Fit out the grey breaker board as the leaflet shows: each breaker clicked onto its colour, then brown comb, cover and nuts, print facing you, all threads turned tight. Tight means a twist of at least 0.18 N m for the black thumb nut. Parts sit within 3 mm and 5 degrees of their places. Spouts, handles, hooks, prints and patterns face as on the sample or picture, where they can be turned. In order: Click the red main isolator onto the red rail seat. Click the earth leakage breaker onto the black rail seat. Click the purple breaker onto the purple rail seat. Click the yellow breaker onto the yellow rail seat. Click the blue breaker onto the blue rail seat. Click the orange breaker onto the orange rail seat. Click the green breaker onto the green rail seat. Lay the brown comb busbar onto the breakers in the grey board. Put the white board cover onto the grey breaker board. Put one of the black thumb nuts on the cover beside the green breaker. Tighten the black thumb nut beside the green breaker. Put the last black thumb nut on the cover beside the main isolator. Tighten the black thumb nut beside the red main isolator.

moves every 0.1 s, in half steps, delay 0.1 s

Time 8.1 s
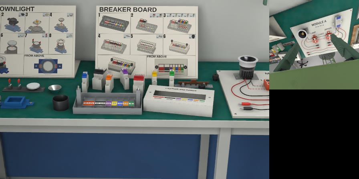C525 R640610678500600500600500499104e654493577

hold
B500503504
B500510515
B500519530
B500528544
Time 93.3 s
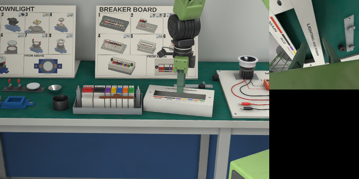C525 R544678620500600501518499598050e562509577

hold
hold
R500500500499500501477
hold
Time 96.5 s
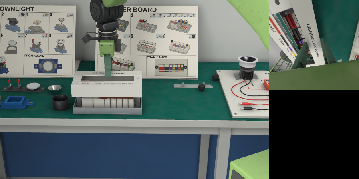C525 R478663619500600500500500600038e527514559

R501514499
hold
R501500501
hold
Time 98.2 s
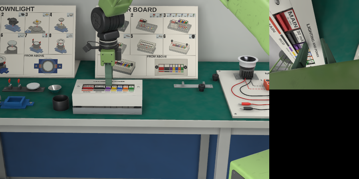C525 R478671619500600500500500600038e525518562

R500498500500500500506
hold
R500496500
R504488501500502500500
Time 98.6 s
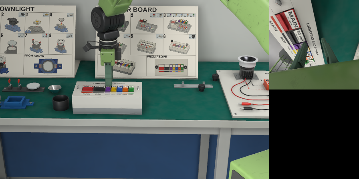C525 R478670619500600500500500600044e525518561

R513478504500506500500
R536474515500514500500
R559476528500522500500
R582478539500530500500
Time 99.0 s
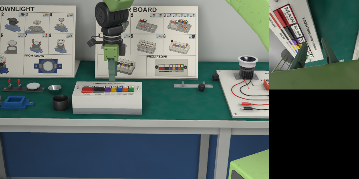C525 R484666621500600500507500600044e528515561

R594484543500534500500
R600492546500536500500
R601496547500536500500
R601498547499538499500
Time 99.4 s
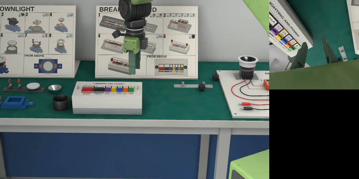C525 R504663631499600500532500595044e541511567

R600500546499538499500
R600504546500536500500
R600504546500536500500
R601506547501536499500
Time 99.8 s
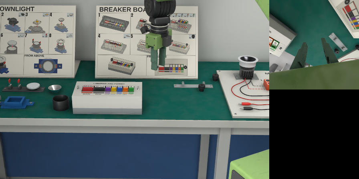C525 R526663640499600500557501582044e555510574

R599510547501536499500
R600510546500536500500
R600510546500538500500
R600514546500538500500
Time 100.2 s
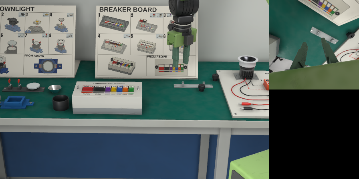C525 R548665650500600500577501563044e570511582

R599518544501536499500
R597524543501534499500
R591526543500534500500
R580528538500530500500
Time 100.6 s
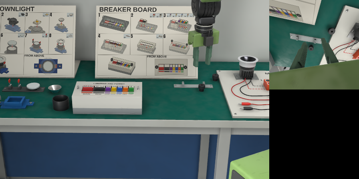C525 R569669660500600500592500540044e584515588

R566532530500524500500
R539534518501514499500
R519532509501506499500
R504524501
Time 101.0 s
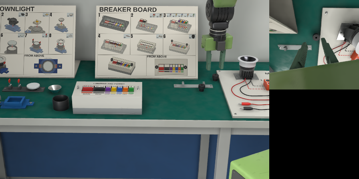C525 R581676665500600500597500526044e593522594

R501512501
R500504500500500500500
hold
hold
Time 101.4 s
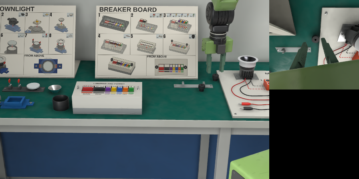C525 R581679666500600500597500525044e593524596

hold
R503500503500500500493
R507502504
R507510504
R503518503
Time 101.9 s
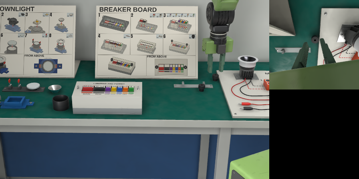C525 R582679666500600500597500525037e593524596

R500524500
R500526500
R500522500
R500514500
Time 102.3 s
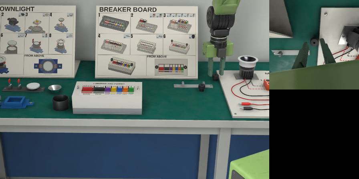C525 R582684666500600500597500525037e593528598

R500504500
hold
hold
R500500500500500500477
hold
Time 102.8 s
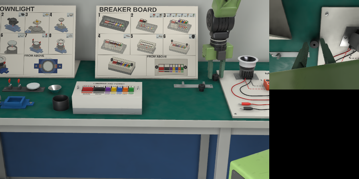C525 R582685666500600500597500525037e593529598

hold
hold
hold
hold
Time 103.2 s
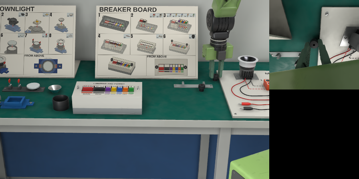C525 R582685666500600500597500525025e593529598

R500490500
R500476500
R493458493500490500500
R476446482500472500500
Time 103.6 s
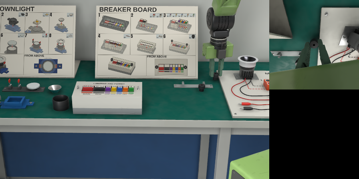C525 R582683666500600500597500525024e593527598

R458442468499452499500
R445448459499434499500
R440458453499426501500
R437466453499424501500
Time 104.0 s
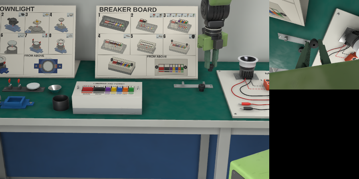C525 R574672660500600500583500556024e588517591

R437470453500426500500
R437474453500424500500
R438478452500424500500
R437480453500424500500
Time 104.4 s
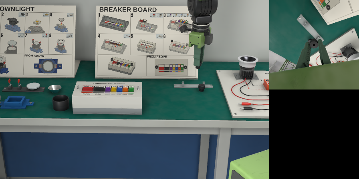C525 R560665650500600500540500592024e580509583

R437482450499424499500
R438482452499426499500
R438484452499426501500
R437486453499424501500
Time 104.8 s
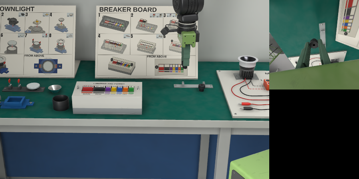C525 R547661640501600500484500599024e570504576

R437488453500424500500
R437490453500424500500
R438490455499424501500
R437492453499424501500
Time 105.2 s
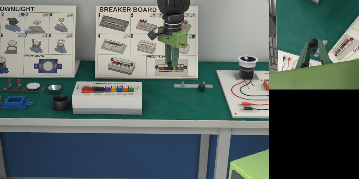C525 R533658630500600500433500575024e561500569

R438496452500424500500
R438498452500426500500
R437500453500426500500
R438502455499426501500
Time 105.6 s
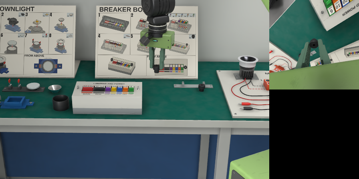C525 R520657620500600500404500527024e552498563

R444508457499432501500
R452514463500442500500
R465522472500458500500
R481530485500476500500
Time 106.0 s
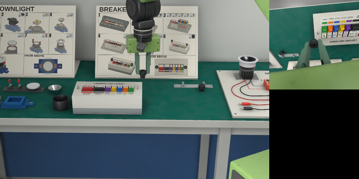C525 R507659611500600500403500477024e543499558

R491528495500488500500
R497516497
R499506499
hold
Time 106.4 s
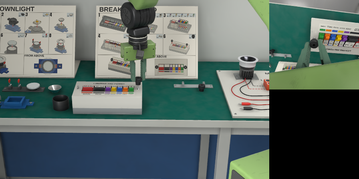C525 R505664608501600500406500465024e540502559

hold
hold
R501502501
R500506503
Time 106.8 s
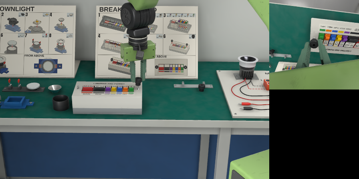C525 R505664608500600500406500466024e539502559

R500510503
R500512500
R500512500
R500514500500504500500
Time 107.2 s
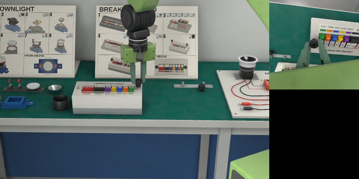C525 R505666609500600500406500466024e539504560

R499510501500520500500
R499502501500542500500
R499500501500562500500
R499500501500576500500
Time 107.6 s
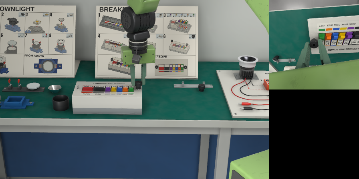C525 R505667608501600499401500486024e539505560

R499500501500582500500
R499500501500584500500
R497500503500584500500
R497500503500584500500
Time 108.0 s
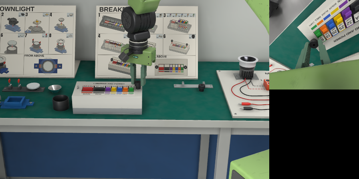C525 R505667608500600499411501545024e539505560

R497500503500584500500
R497500503500584500500
R497500503500584500500
R496500504500584500500
